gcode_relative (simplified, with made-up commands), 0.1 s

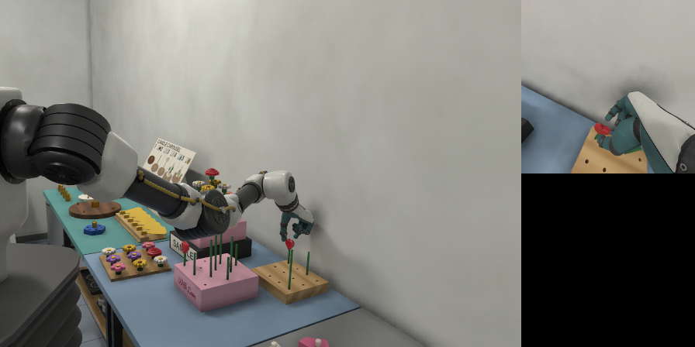R 609 -588 119, 22 14 -97, 55 -83 0, 16, tips 15 25 125, 15 69 125, 6 44 74, -10 40 66, -21 39 59. Base. Camera -632 -452 587, 98 -3 -22, -2 -100 5

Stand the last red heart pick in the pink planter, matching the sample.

G91 G1 X-0.5 Y0.0 Z-4.9 A0.0 B0.0 C0.0 S8.7
